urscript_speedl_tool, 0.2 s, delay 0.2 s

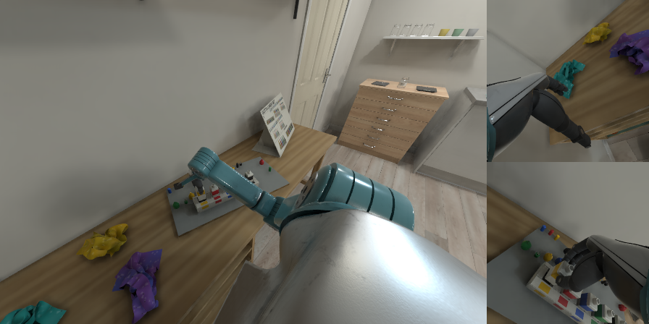R -176 480 446, 1 100 0, -50 0 87, 25, tips 15 26 124, 23 67 125, 6 67 125. L -352 456 -90, 5 100 -3, 86 -6 -50, 96, tips 15 12 123, 21 -106 124, 4 -106 125. Base. Head -60 38. Camera 1370, 0 61 79, 100 0 0

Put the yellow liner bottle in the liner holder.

speedl(in_tool([0.004, 0.002, 0.031, 0.00, 0.00, -0.02]), a=5) # right
rq_move(226) # right
set_thumb([0.000, 0.000, 0.000]) # right
set_index([0.000, 0.000, 0.000]) # right
set_middle([0.000, 0.000, 0.000]) # right
speedl(in_tool([0.000, 0.000, 0.000, 0.00, 0.00, 0.00]), a=5) # left
rq_move(0) # left
set_thumb([0.000, 0.000, 0.000]) # left
set_index([0.000, 0.000, 0.000]) # left
set_middle([0.000, 0.000, 0.000]) # left
set_base([0.000, 0.000, 0.00])
set_head([0.00, 0.00])
